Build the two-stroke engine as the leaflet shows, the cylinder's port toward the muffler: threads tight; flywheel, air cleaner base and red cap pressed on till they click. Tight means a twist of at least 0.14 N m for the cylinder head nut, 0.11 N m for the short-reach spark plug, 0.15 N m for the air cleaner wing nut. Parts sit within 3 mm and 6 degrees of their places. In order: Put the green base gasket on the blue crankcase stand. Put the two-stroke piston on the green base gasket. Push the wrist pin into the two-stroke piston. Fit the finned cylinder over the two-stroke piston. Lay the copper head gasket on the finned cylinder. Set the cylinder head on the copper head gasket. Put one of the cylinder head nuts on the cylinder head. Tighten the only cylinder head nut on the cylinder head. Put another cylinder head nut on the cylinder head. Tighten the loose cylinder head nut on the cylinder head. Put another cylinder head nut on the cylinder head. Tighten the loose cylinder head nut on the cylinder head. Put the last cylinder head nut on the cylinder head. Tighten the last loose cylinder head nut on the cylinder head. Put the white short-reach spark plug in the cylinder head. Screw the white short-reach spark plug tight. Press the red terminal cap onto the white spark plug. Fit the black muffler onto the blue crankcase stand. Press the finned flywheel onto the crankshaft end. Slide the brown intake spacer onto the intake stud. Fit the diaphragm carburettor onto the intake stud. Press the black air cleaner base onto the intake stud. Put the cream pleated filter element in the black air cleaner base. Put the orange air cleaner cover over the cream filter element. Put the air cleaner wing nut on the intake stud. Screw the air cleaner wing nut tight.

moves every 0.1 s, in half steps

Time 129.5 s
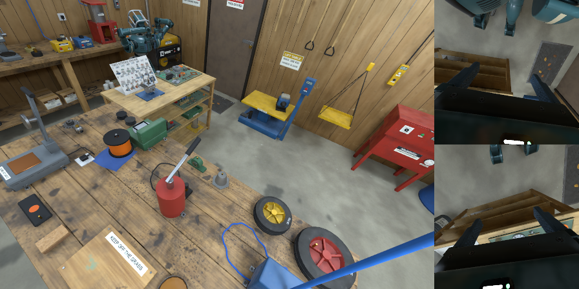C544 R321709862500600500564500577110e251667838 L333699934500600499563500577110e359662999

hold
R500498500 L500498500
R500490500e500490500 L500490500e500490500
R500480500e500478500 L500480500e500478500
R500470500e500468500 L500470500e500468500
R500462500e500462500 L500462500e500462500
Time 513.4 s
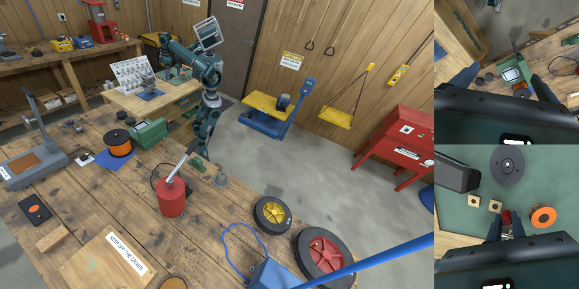C544 R415747790500600501507499600021e479653782 L438641541500600500525500403110e503620527

R452462412e487512500
R447454402500496500500
R447450402500492500500
R449448402501486498500
R452446401498480499500
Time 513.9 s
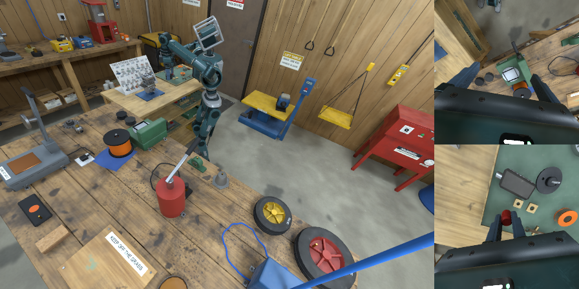C544 R401734764500600502500498600021e472656781 L438641541500600500525500403110e503620527

R453444401498474499500
R453444403500470500500
R453442403500466500500
R453440401498464499500
R455440404498462499500
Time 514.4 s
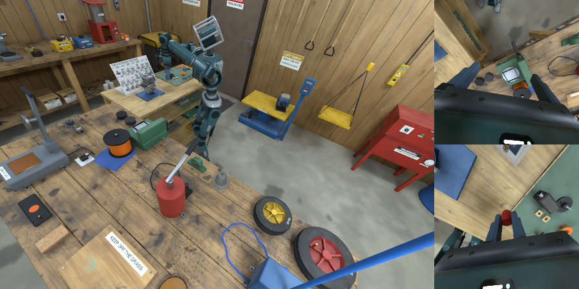C544 R388718738500600500470500595021e455662777 L438641541500600500525500403110e503620527

R455438404500462500500
R455438404500462500500e414504452
R455438404500460500500e415498444
R455440404500462500500e415490436
R455440404500464500500
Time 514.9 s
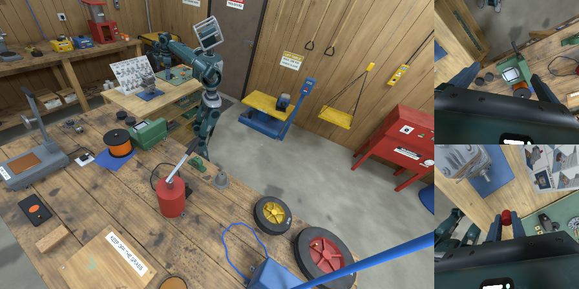C544 R376702712500600501438500579021e433663763 L438641541500600500525500403110e503620527

R453442403500466500500
R453444403499468502500e433472418 Le500500500
R454450406499474502500e442458417
R456456413499478502500e452450418
R461472425499484502500e467462431
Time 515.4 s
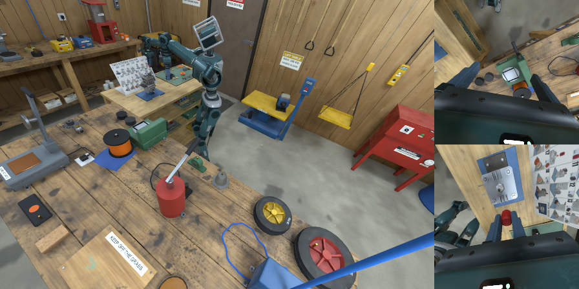C544 R364688687500600501420500561021e415654741 L438641541500600500525500403110e503620527

R470490442499490502500
R481512467
R490526486
R497520497
hold
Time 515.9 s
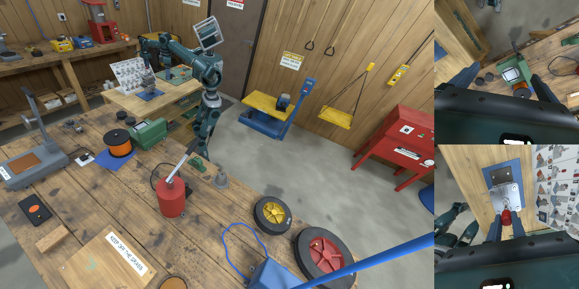C544 R360691680500600500419500558021e412653733 L438641541500600500525500403110e503620527

hold
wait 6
R499502497
R497504495
R494506494
R494508494
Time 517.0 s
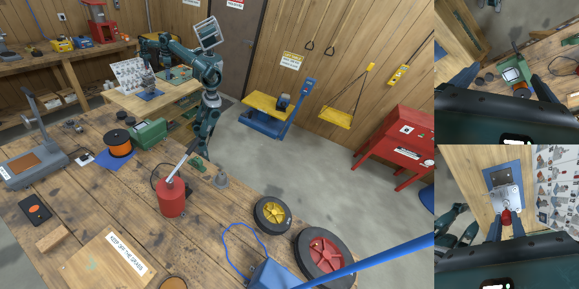C544 R359692679500600500419500558021e412653732 L438641541500600500525500403110e503620527

R494508494500498500500
R494508494
R497508495
R499508497
R500508500
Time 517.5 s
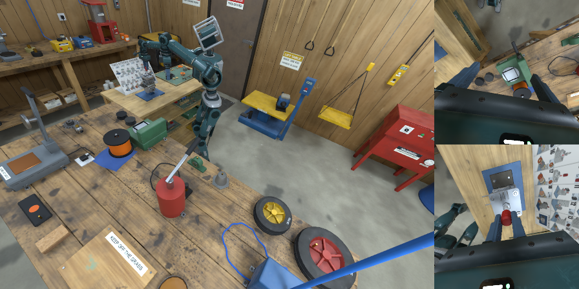C544 R358694678500600500418500558021e411654730 L438641541500600500525500403110e503620527

R500508500
R500508500
R500508500
R500508500
R500508500
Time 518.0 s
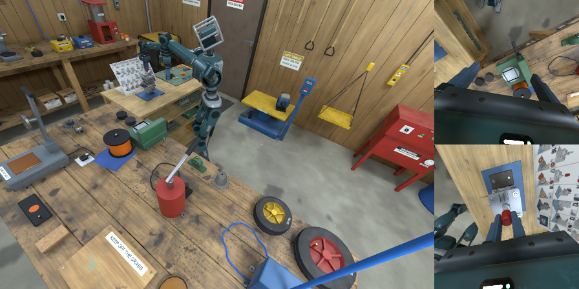C544 R358697678500600500418500558021e411655731 L438641541500600500525500403110e503620527

hold
hold
hold
R500512500
R500522500
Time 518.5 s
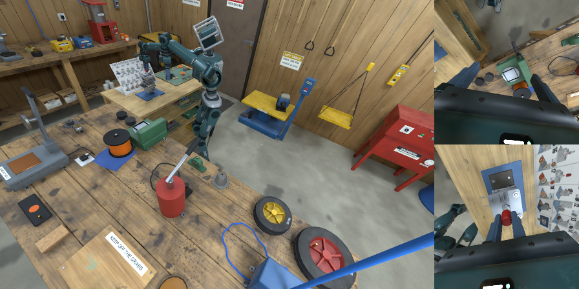C544 R359699678500600500418500558021e411655731 L438641541500600500525500403110e503620527

R500522500
R500516500
R500514500
R500514500
R500516500
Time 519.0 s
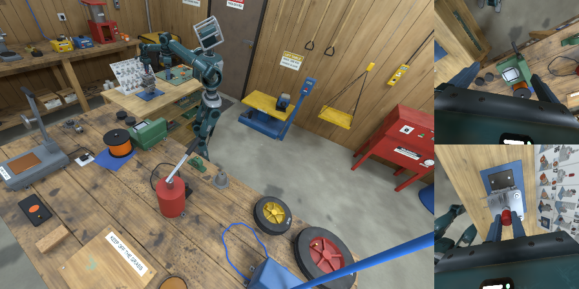C544 R359701678499600500418499558021e411657731 L438641541499600500525500403110e503620527

hold
R498514499
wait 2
R498508499
R498504499
R498500499
R498496499
R498494499
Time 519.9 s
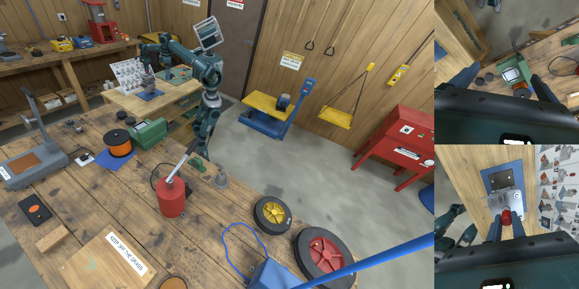C544 R359701678500600500418500558021e411657731 L438641541500600500525500403110e503620527

hold
hold
R498496499500500500513
R498498499
hold
hold
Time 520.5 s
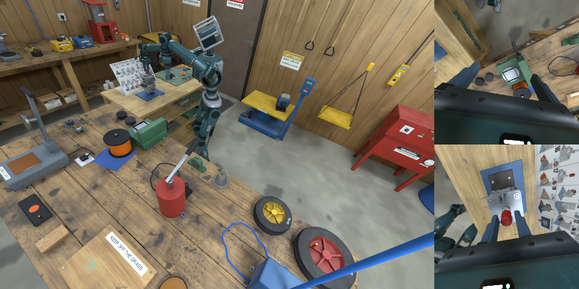C544 R358701678500600500418500558034e411657731 L438641541500600500525500403110e503620527

hold
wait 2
R500474500
R502448501
R502440507
R501454517
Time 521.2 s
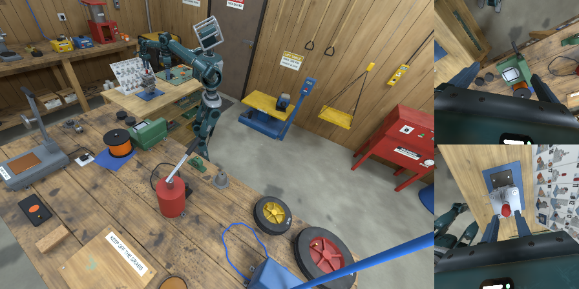C544 R359691679500600500418500558034e411653731 L438641541500600500525500403110e503620527

R500484540500506500500
R502512561500512500500
R503540585498524499500
R503558597498538499540
R506568602500550500540
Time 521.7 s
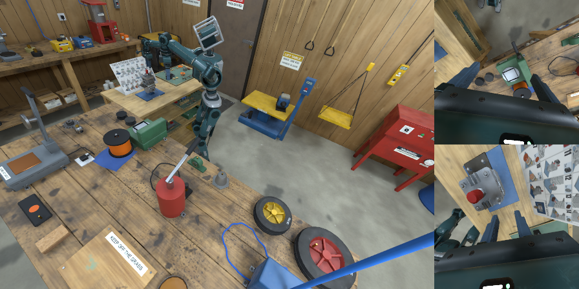C544 R359699700500600499433500575039e417656743 L438641541500600500525500403110e503620527

R508570601500558500540
R511570600500564500540
R512568600501568498540
R514566601501572498540
R518566604500574500538
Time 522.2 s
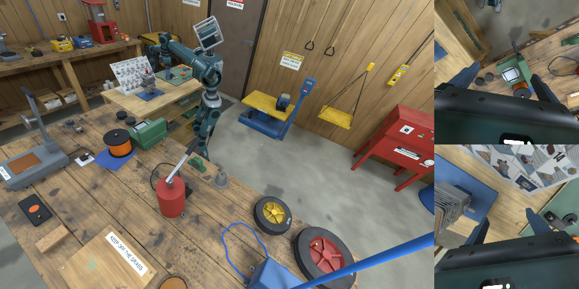C544 R363717727500600500490500599084e429663759 L438641541500600500525500403110e503620527

R522564603500572500500
R526560605500570500500
R532556604500566500500
R538550604500562500500
R547542603500552500500
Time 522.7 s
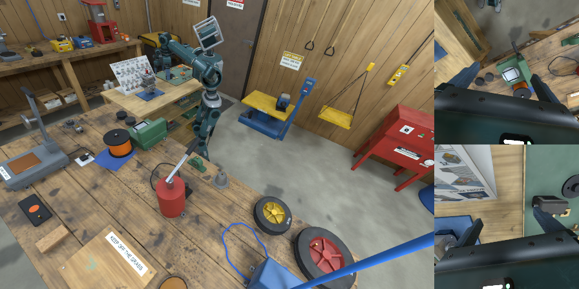C544 R371733755500600500550500587108e443666770 L438641541500600500525500403110e503620527

R556534602500542500500
R560524590500528500500
R560514576500514500500
R551508552
R538508531500502500500
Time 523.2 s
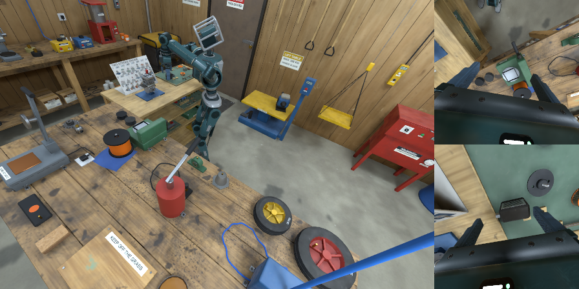C544 R386737775500600500564501577108e458662778 L438641541500600500525500403110e503620527

R520506515
hold
hold
hold
hold
R504508493501498498500
